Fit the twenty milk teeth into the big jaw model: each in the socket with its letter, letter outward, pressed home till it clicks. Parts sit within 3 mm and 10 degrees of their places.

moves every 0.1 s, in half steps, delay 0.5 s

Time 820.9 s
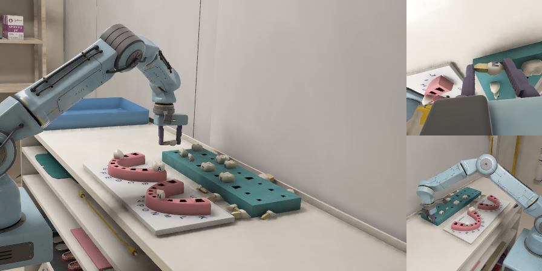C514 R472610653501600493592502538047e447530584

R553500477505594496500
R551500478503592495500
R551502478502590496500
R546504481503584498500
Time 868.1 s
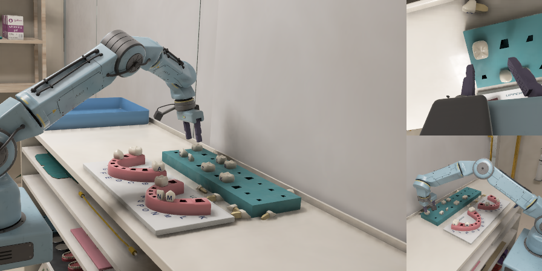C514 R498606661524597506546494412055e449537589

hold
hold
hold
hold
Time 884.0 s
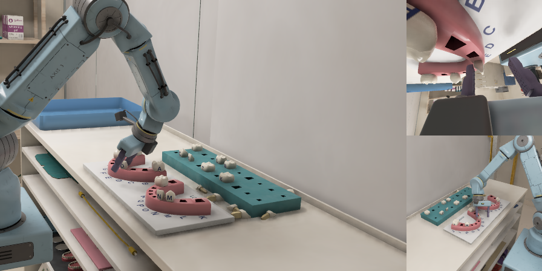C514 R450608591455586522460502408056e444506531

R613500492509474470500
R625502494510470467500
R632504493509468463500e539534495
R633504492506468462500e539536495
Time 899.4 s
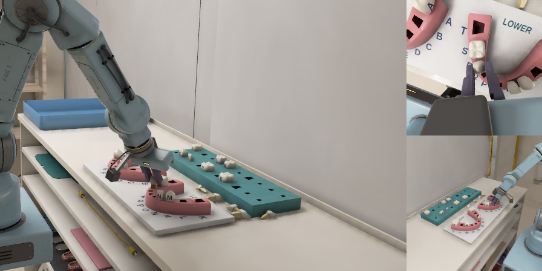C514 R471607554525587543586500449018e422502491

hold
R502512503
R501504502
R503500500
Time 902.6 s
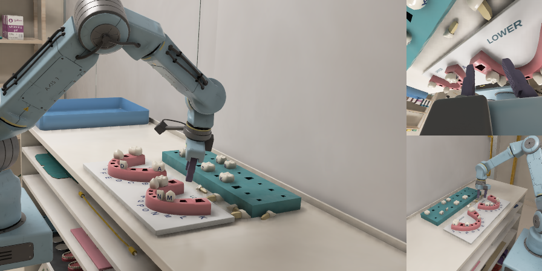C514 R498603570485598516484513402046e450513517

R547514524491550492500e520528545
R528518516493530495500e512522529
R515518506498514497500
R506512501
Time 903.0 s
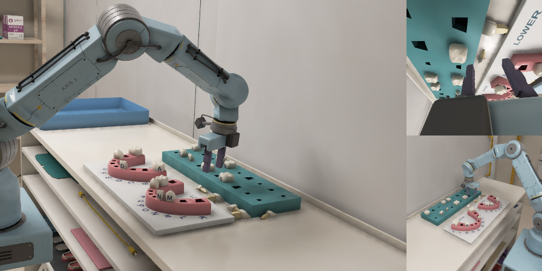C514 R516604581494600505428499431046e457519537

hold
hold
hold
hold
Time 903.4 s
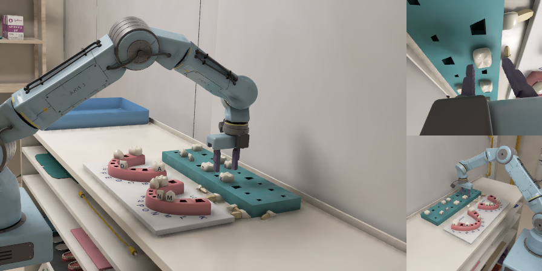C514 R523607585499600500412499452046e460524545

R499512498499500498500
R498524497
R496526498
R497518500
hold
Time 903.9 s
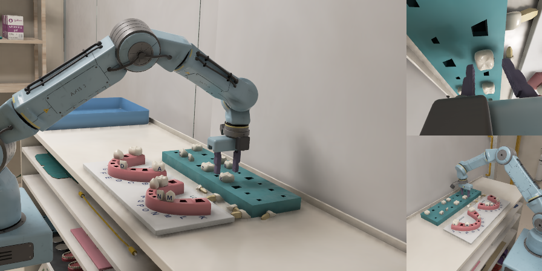C514 R524607585499600501412500452046e460524544

R500504500
hold
hold
R500500500500500500460
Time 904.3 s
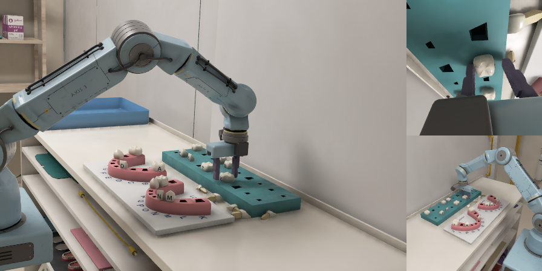C514 R523612584500600500412500452046e461525545

R500500500500500500460
R500500500500500500460
R500500500500500500466
hold
hold
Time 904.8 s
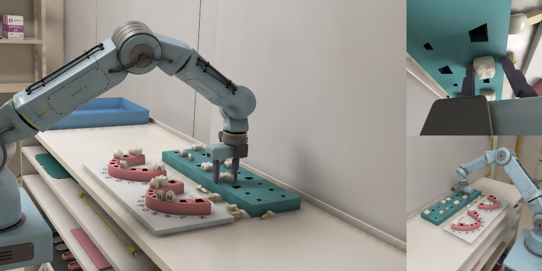C514 R523612584500600500412500452043e461526545

R500496500
R500480500
R500462500
R500458500
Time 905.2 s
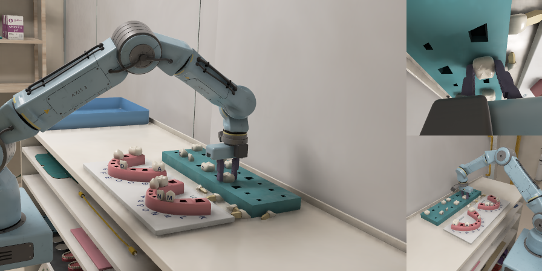C514 R523613584500600500412500452032e461526545

R498466497500496500500
R488470479500482500500
R477472457500464500500
R463482427500442500500
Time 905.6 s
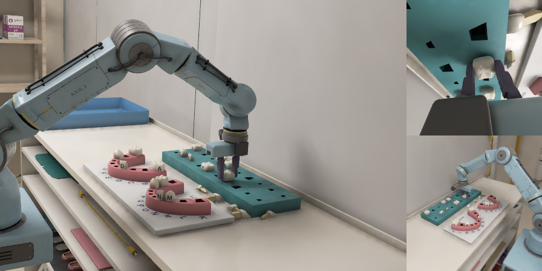C514 R523608584500600500412500452032e460524545

R453494407498422501500e467460416
R445498394498410501500
R445500394500410503500
R449500403500416503500
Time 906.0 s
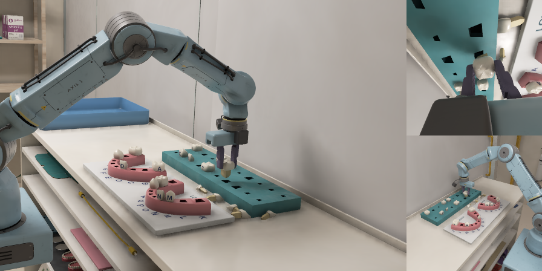C514 R521602581500600500417500444032e457521543

R456500415500428500500
R463500430500440500500
R470500445500452500500e474490454
R480504465500468500500
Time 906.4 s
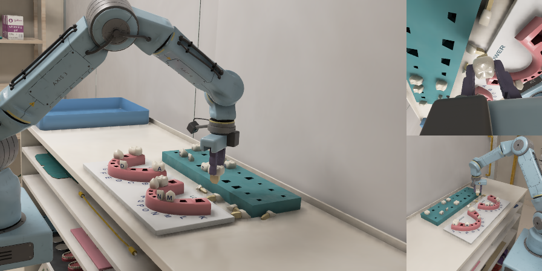C514 R511601561500600500463500407032e450512527

R489506476500480500500
hold
R499502498
hold
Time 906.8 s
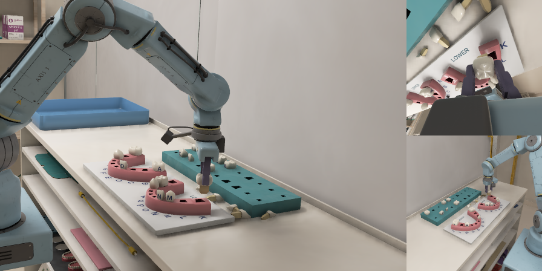C514 R502601543500600500513500401032e441507513

hold
hold
R500508500
R499516498
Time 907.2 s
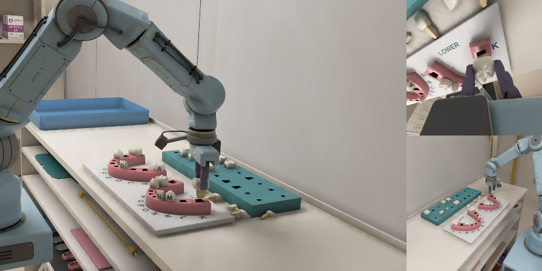C514 R500602539500600500525500403032e439506508

R499520498
R500520500
R500520500
R500522500498498501500
R498522501
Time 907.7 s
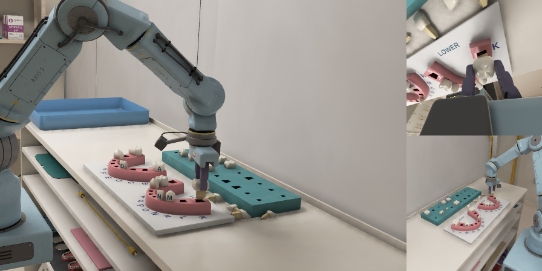C514 R500603539500600500525500403032e439506508

R498522501
R499518498
R500522500
hold
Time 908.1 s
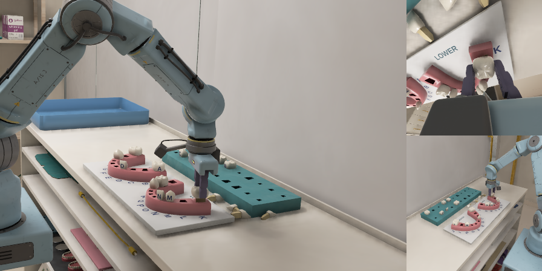C514 R500607539500600500525500403032e441508508

hold
R500516500
R500508500
R500502500
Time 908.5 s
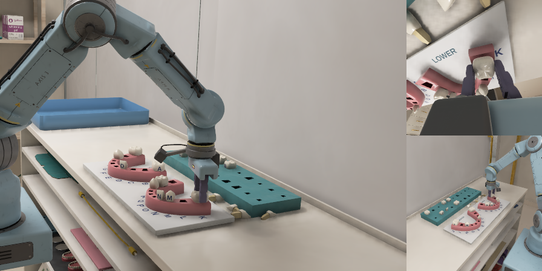C514 R500610539500600499526500403032e443509508

R500498500
R500496500
hold
hold
R500496500500500500513
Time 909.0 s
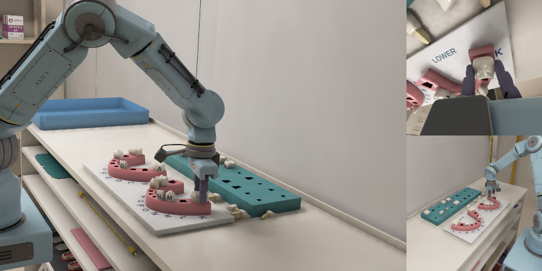C514 R500610539499600500526500403032e443509508

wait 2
R499500498
R498492501
R498474501
R499468511500494500500
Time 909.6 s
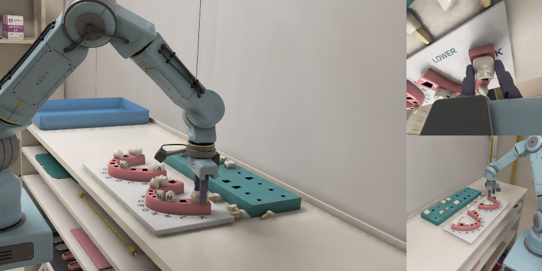C514 R500609539500600500526500403036e443509508

R501478524500482500500e498498501
R504492550500460500500
R506500579500434500500
R505500608500412500500
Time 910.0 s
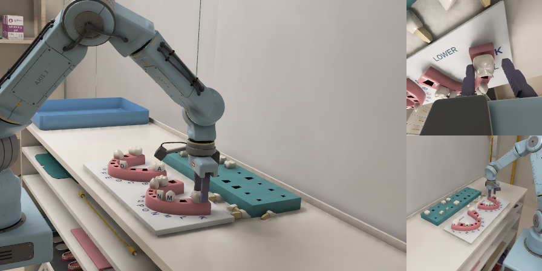C514 R500607539499600500526500403046e441508508

R508502621501400502500
R508502623501396502500e550540542
R507502626500394500500e551544549
R505502620502400499500
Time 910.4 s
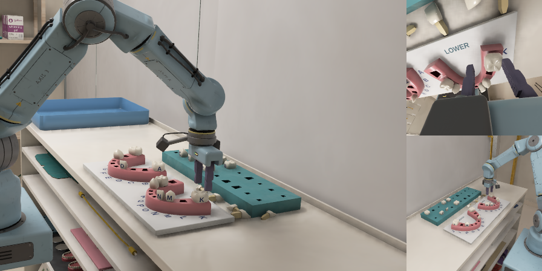C514 R500604547500600500546500411046e442508509

R505502610502408499500
R506504592500422500500
R505506578500436500500
R503512556502452499500
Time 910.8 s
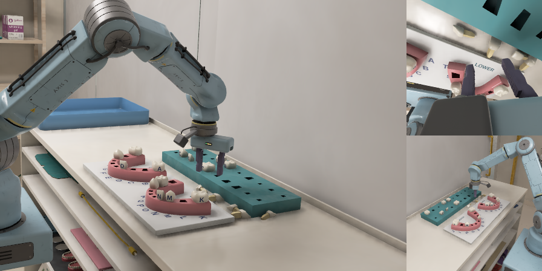C514 R502604573499600500594501467046e451514518

R502518532502472499500
R501514514500488500500
R501508504
hold
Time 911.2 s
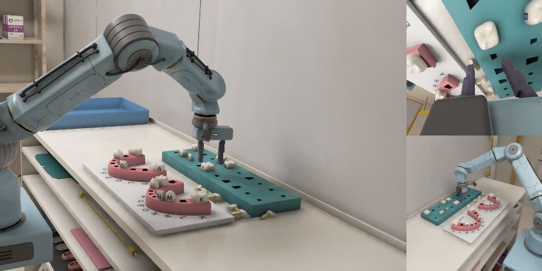C514 R503605597499600499593501536046e461524534

hold
hold
hold
R500514500502500499500e508512494
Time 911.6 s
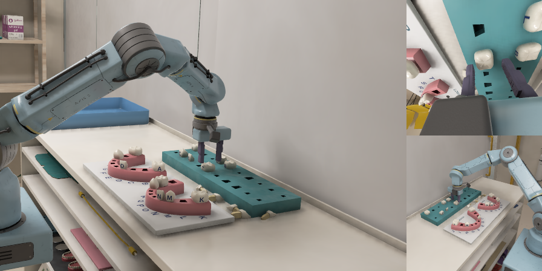C514 R503607602499600499588501548046e463527537

R500526500
R502526499
R501518502
R501510502
hold
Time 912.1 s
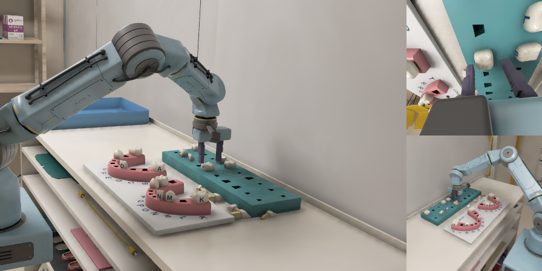C514 R503607602500600500588501548046e463527537

hold
R500500500500500500460
R500500500500500500460
R500500500500500500460
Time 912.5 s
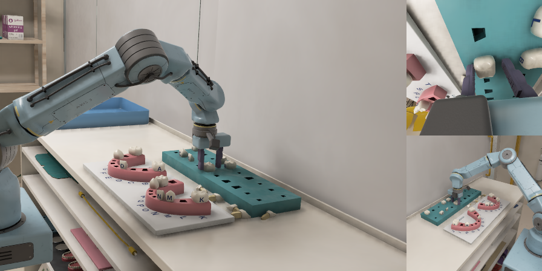C514 R503612602500600500588500548046e465530536

R500500500500500500466
hold
hold
R500496500
R500480500
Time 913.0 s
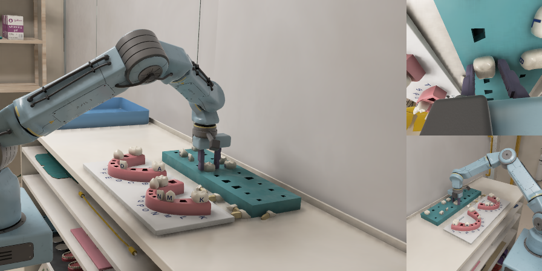C514 R503613602500600500588500548033e465530536

R500464500
R500462500
R498468497500502500500
R492468486500516500500
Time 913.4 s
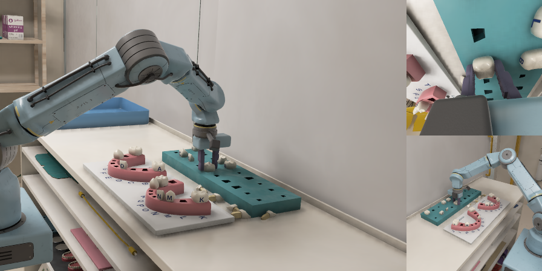C514 R503613602500600500588500548032e465530536

R481470472501532502500
R466480450501556502500e469460461
R454492432498578501500e459452451
R447498422498590501500
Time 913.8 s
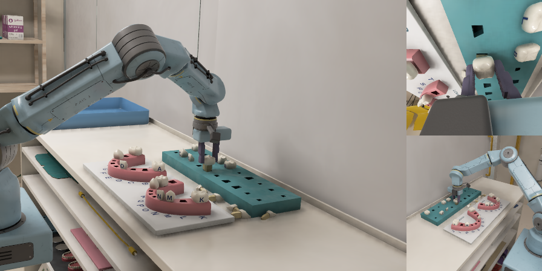C514 R503606602500600500588500548032e462526536

R445500424498592501500
R448500427498586501500
R455500433500576500500
R464502447500560500500e458468479
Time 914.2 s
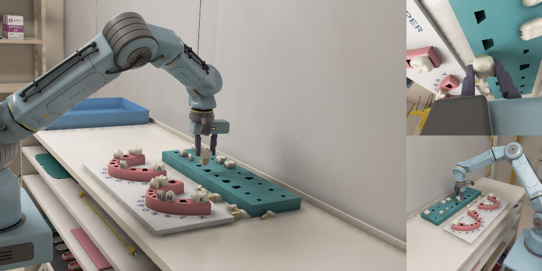C514 R499601596500600501597500525032e458520531

R472502458498548501500
R481504472498534501500
R489506483500520500500
R494504492500510500500
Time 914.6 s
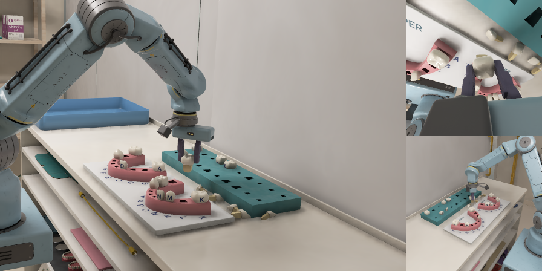C514 R487601578500600500589500454032e443506521

hold
hold
hold
hold
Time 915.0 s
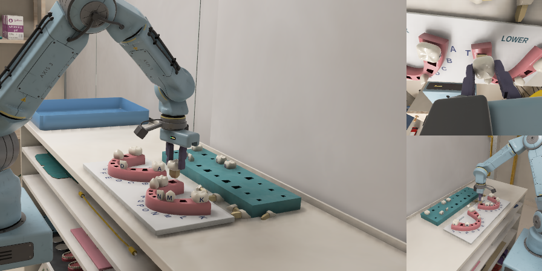C514 R481602570499600500570500428032e438502520

R500508500
R500516500500498500500
R501520502
R501520502
R500520500
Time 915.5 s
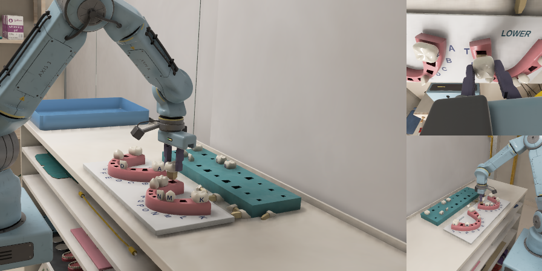C514 R481602569499600500567500426032e438502520

R500522500
R500522500
R500520500
R500518500
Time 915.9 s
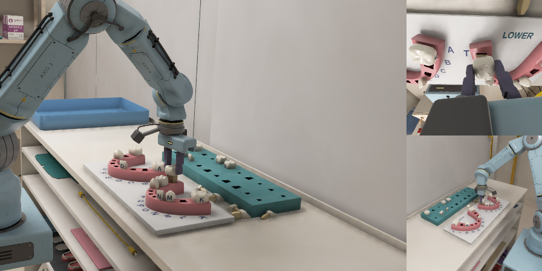C514 R481605569499600500568500427032e439503520

R500522500
R501522502
R501520502
R501512502
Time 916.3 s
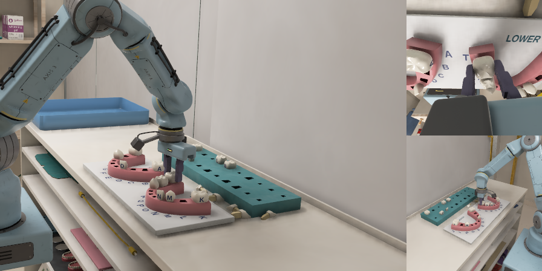C514 R481609569499600500568500427032e442505521

R501506502
R501500502
R501496502
R501494502
